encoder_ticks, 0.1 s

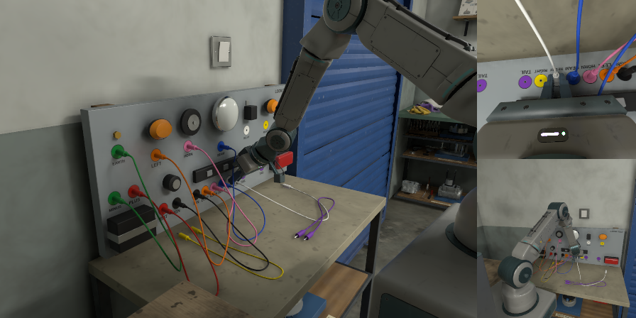R joints 10 52 1 100 -38 -20 24, 730 -60 93, 70 10 -71, -14 99 0, 10. Torso joints 566. Base. Camera 8 620 453, 69 -67 -29, -69 -72 0
2157,2636,2055,3189,1619,1825,2317,10,566,0,0,2048

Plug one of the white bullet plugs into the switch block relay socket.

2155,2634,2052,3194,1623,1821,2314,23,566,0,0,2048
